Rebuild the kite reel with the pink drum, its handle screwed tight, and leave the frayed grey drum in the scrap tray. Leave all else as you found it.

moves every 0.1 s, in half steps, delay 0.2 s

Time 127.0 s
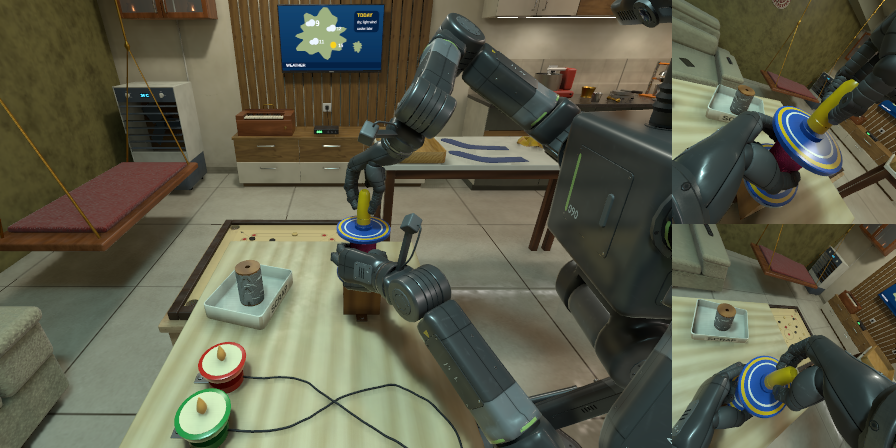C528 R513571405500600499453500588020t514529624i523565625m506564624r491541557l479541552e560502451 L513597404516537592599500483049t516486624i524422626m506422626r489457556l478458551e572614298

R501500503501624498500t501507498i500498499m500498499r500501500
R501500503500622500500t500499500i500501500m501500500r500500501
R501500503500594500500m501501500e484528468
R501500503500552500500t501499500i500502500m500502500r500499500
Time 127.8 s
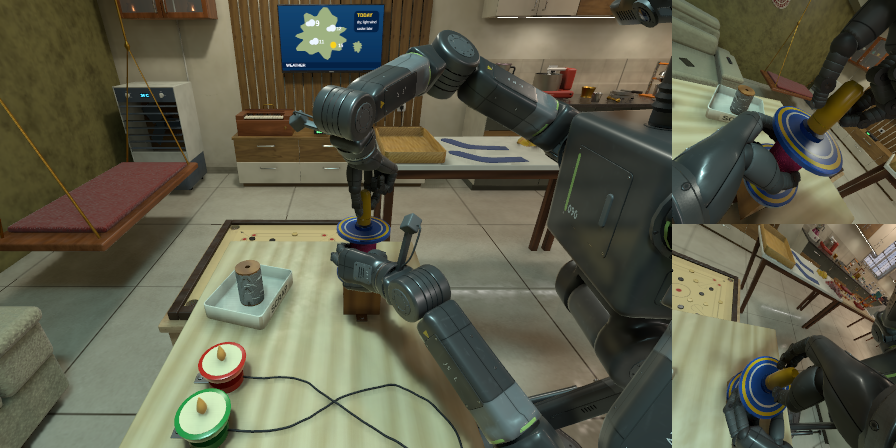C528 R513571405499600500554500584027t514526624i524569625m507567625r491541557l479541551e553510437 L513597404516537591599500483049t515486624i524423626m507423625r489457556l478458551e572614298

Rt501498500i500500501m500502500r500499502l500499503
R504498502498470499500i500501500r500500505
R502498501500426500500i500502500r500500504l500499505e516472518
R504496502500392500500r500500503
R504496502500380500500r500500502e529458548
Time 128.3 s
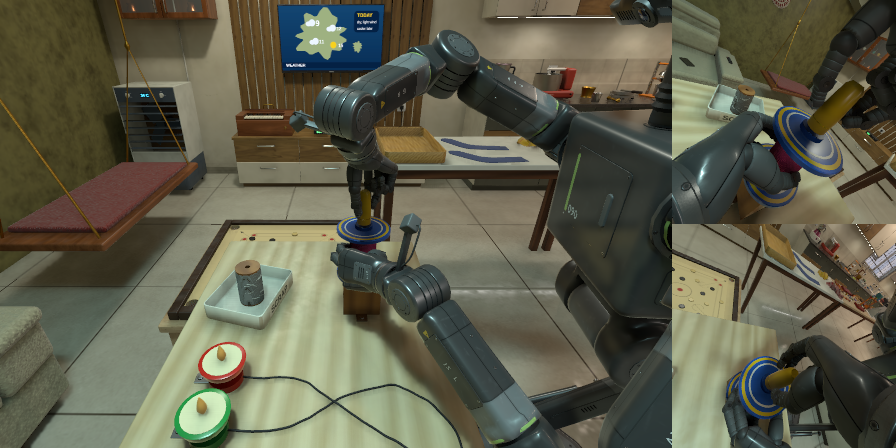C528 R513571405500600500543501590032t515523624i524569625m507570625r491540560l478540554e554508438 L513597404516537591599500483049t515487624i524423625m507423625r489457556l478458551e572614298

R503498503500378500500r500500502l500500502
R501498503500378500500
R502498501500378500500r499500502l501500502
R502498501500380500500r499500502e535498597
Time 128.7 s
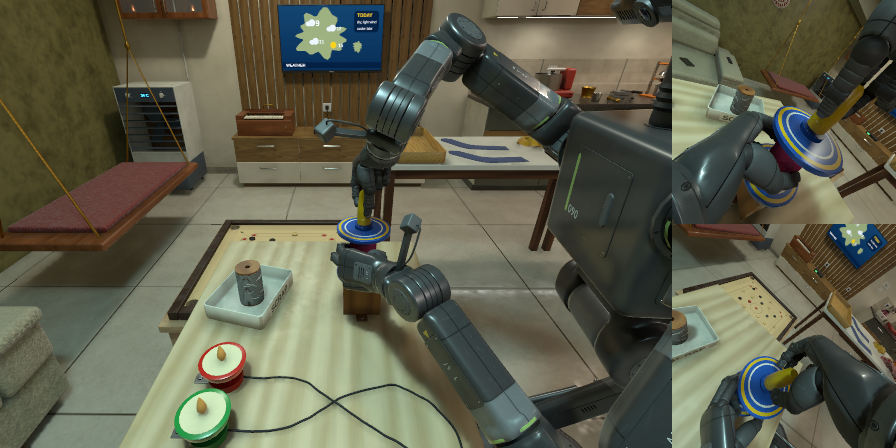C528 R513571405500600500463500593032t515523624i524571625m507570625r491540563l478539558e560501450 L513597404516537591599500483049t515487624i524423625m507423625r489457556l478458551e572614298

R504498502500378500500
R504498502500378500500r500500501
R504498502500382500500
R502498501499386502500e533552596
